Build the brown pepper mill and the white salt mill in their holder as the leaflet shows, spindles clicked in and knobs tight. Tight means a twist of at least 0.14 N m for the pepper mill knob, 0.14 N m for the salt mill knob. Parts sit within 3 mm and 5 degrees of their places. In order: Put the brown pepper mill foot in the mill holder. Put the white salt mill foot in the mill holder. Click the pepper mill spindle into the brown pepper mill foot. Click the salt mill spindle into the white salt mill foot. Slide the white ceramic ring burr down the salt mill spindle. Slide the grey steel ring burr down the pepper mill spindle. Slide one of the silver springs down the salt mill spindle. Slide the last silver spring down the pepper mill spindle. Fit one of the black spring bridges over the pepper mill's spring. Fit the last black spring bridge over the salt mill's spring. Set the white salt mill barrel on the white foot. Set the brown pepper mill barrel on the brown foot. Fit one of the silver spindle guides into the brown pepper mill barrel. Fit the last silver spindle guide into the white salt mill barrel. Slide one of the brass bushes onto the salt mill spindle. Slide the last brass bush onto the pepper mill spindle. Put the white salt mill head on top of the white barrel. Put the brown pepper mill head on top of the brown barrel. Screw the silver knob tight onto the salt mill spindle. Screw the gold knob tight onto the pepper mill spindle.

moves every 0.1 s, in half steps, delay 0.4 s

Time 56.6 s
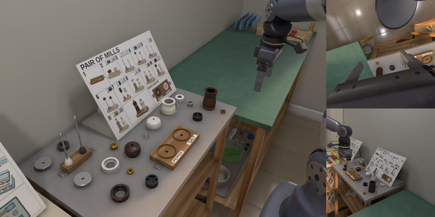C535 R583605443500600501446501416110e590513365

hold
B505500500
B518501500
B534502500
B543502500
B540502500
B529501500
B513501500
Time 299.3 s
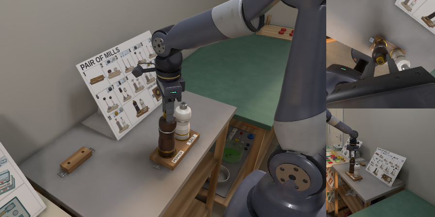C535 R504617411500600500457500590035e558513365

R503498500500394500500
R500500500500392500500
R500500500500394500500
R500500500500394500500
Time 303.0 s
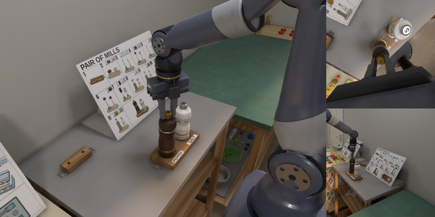C535 R504617411500600500596500529024e558513365

R504500501500608500500
R504500501500606500500
R504500501501608499500
R504500501501610499500
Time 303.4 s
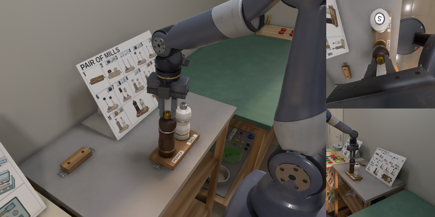C535 R504617411499600500588500453024e558513365

R504500501500608500500
R504500501500608500500
R504500501500608497500
R506500500500606497500
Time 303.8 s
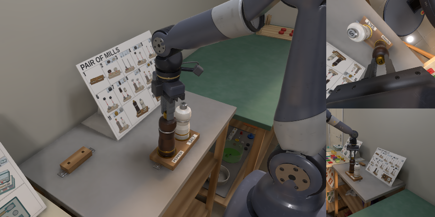C535 R504617411499600500528500404024e558513365

R504500498500606500500
R504500498500608500500
R504500498500610500500
R504500498499608499500
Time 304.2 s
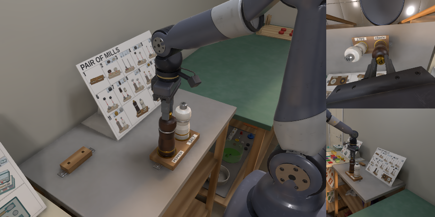C535 R504617411500600500458500409024e558513365

R504500498499608499500
R504500498501606499500
R503500500501606499500
R503500500499608499500
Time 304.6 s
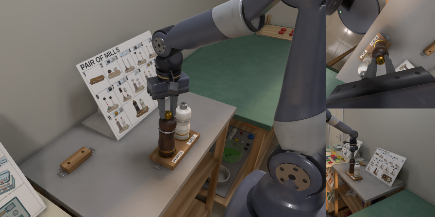C535 R504617411499600500403499477024e558513365

R503500500499608499500
R501500499500608500500
R501500499500608500500
R503500500500608500500
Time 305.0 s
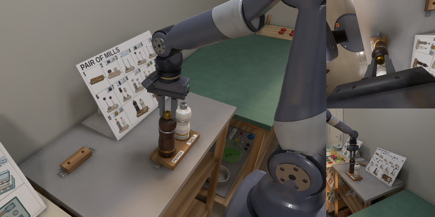C535 R504617411499600500416499554024e558513365

R503502500500606500500
R503502500500600500500
R503500500499584499500
R501500501499558499500
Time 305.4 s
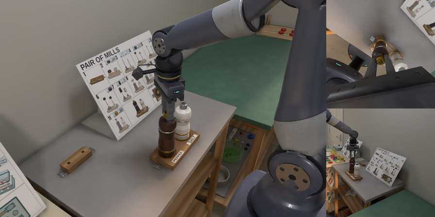C535 R504617411499600500471500596024e558513365

R501500501501528499500
hold
R503500500500500500500
hold
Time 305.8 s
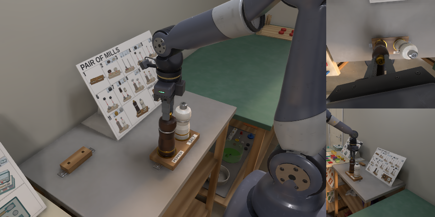C535 R504617411499600500541500591024e558513365

hold
R501500501500500500511
hold
hold
hold
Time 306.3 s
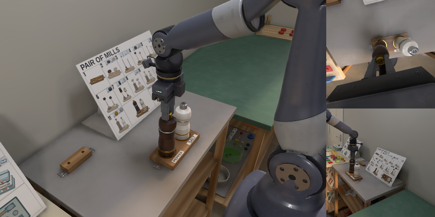C535 R504617411500600500544500590024e558513365

R501500499500484500500
R501500499500456500500
R500500500500428500500
R500500500500408500500
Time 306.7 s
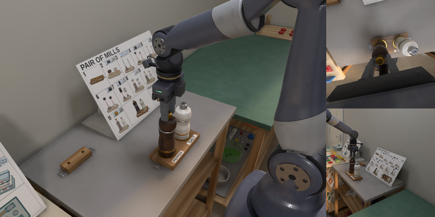C535 R504617411500600500544500590035e558513365

R501500501500396500500
R503498500500392500500
R501498499499394501500
R500500500499392501500
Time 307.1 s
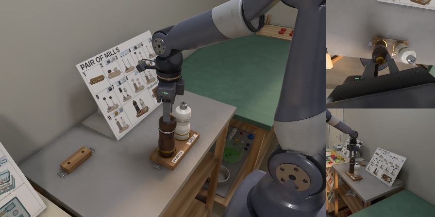C535 R504618411500600500496500600035e558513365

R501500501500392500500
R501500501500394500500
R501498499500392500500
R500498500500392500500
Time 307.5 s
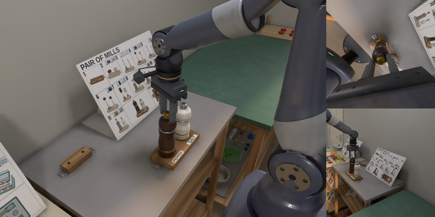C535 R504617411500600500425500566035e558513365

R500500500500392500500
R501500501500392500500
R503500500500392500500
R503500500500394500500
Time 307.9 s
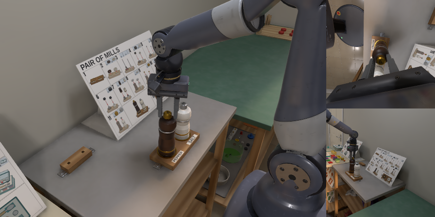C535 R504617411500600500400500502035e558513365

R500500500500394500500
R500498500499392499500
R500498500499394499500
R503500500499392501500
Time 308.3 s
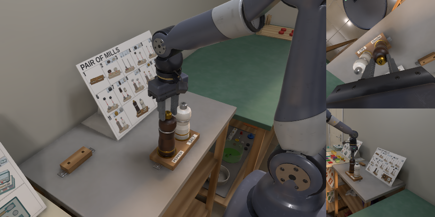C535 R504618411500600501437500423035e558513365

R503500500499392501500
R501498501500392500500
R500500500500394500500
R501500499500394500500
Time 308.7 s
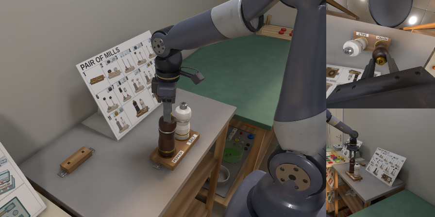C535 R504618411500600500511500401035e558513365

R501500499500392500500
R500498500499392501500
R501500501499390501500
R501500501500394500500
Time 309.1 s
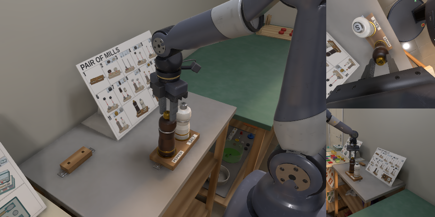C535 R504618411500600500580500440035e558513365

R501500499501402501500
R501498499500416500500
R501498501500442500500
R501500501500474500500
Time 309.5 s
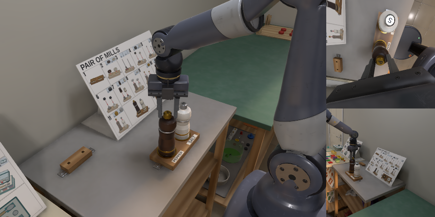C535 R504618411500600500600500507035e558513365

hold
hold
R500498500499500501465
hold
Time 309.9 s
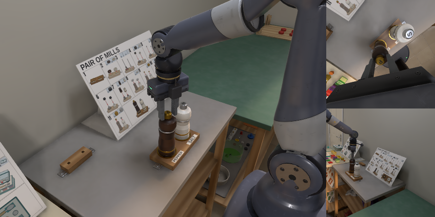C535 R504617411500600500582500557035e558513365

hold
hold
hold
hold
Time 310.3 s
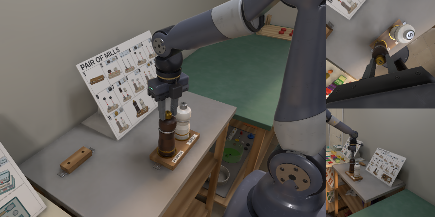C535 R504617411500600500582500557027e558513365

R503500500501516499500
R503500500501544499500
R501500501500572500500
R501500501500594500500
R503500500501604499500
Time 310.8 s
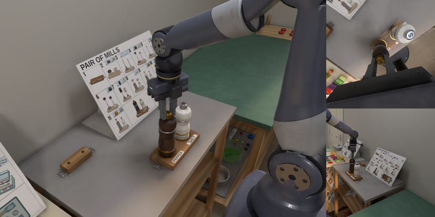C535 R504617411500600500583500556024e558513365

R503500500501606499500
R503500500500608500500
R504500501500608500500
R504500501500608497500
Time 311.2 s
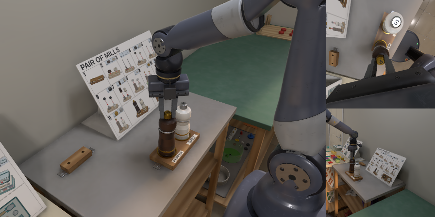C535 R504617411499600500600501492024e558513365

R504500501500606497500
R504500501500606500500
R503500500500608500500
R503500500499608499500
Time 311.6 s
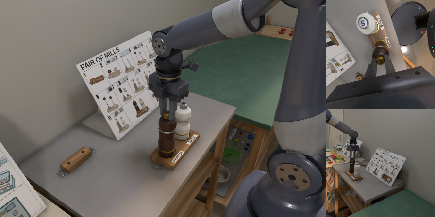C535 R504617411499600500563500422024e558513365

R503500500499608499500
R503500500500608500500
R503500500501608499500
R503500500499606499500
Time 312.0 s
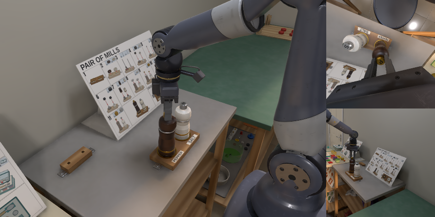C535 R504617411499600500488500401024e558513365

R503500500500606500500
R503500500500608500500
R503500500500610500500
R503500500500608500500
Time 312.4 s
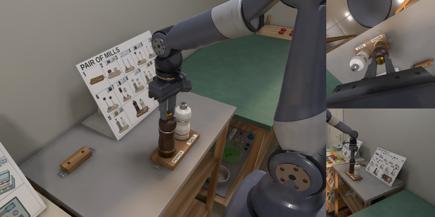C535 R504617411500600500420500440024e558513365

R503500500501606499500
R503500500500608497500
R503500500500608500500
R503500500500608500500
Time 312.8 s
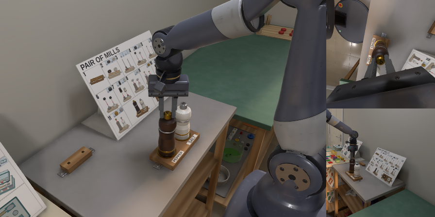C535 R504618411499600500401499516024e558513365

R503500500500608500500
R503500500500608500500
R503500500500610500500
R503500500500600500500
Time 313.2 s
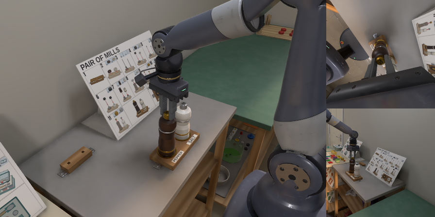C535 R504618411500600500443500582024e558513365

R503500500500582500500
R503500500500558500500
R503500500500526500500
hold
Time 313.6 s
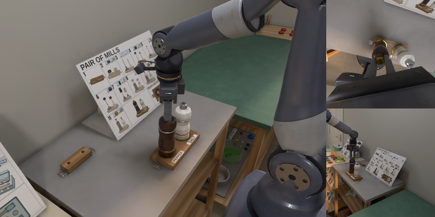C535 R504618411499600500510500600024e558513365

hold
R501500501500500497511
hold
hold
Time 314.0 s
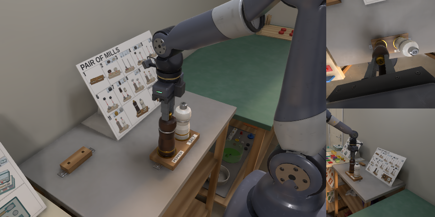C535 R504618411499600500543500590024e558513365

hold
R501500499500494503500
R501500499500470503500
R501498501500442500500
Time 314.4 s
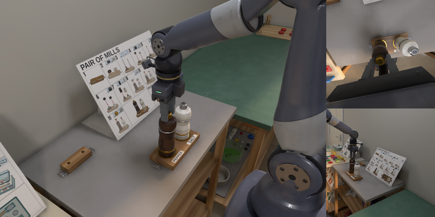C535 R504618411500600500543500590035e557513365

R501500501500416500500
R500500500500400500500
R501500499500394500500
R500498500500392500500
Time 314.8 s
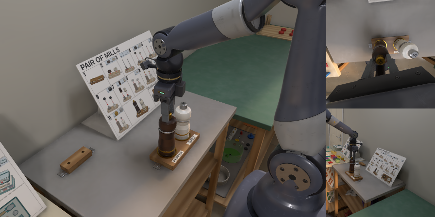C535 R504618411499600500529500596035e558513365

R501498501500392500500
R501500501500390500500
R501500499499392501500
R501500499499394501500
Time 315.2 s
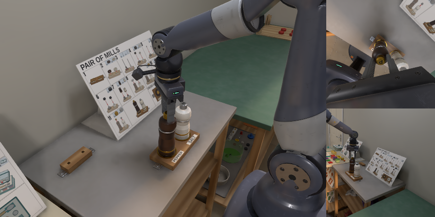C535 R504618411500600500448500585035e558513365

R501500501500394500500
R501500501500390500500
R500498500500392500500
R501498499500392500500
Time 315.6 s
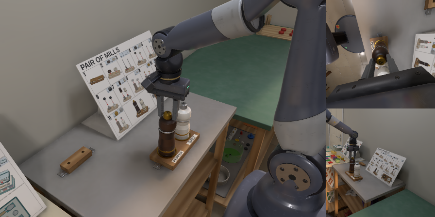C535 R504618411499600500402499521035e558513365

R501500499500390500500
R501500501500394500500
R501500501500392500500
R500500500500392500500
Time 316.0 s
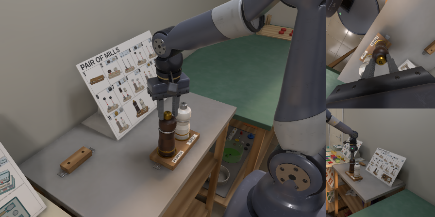C535 R504618411500600500413500451035e558513365

R501500499500392500500
R500498500500392500500
R501498501500390500500
R501500501500392500500
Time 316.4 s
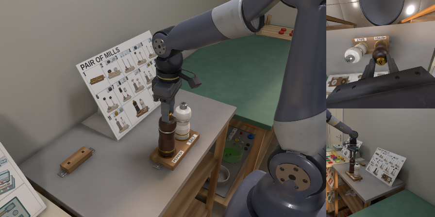C535 R504618411500600500485500401035e558513365

R503500500500392500500
R501500499500394500500
R501498499500406500500
R500498500500426500500
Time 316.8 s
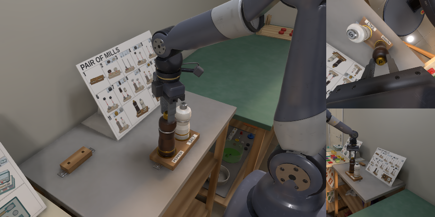C535 R504618411500600500562500422035e558513365

R501500501500458500500
R501500501500486500500
hold
R501498499500500500465
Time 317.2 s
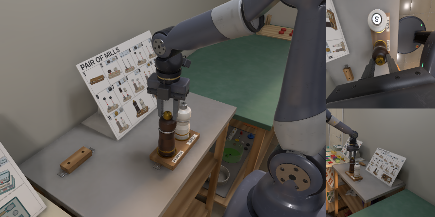C535 R504618411500600500598500479035e558513365

R501500499
hold
hold
R503500500500506500500
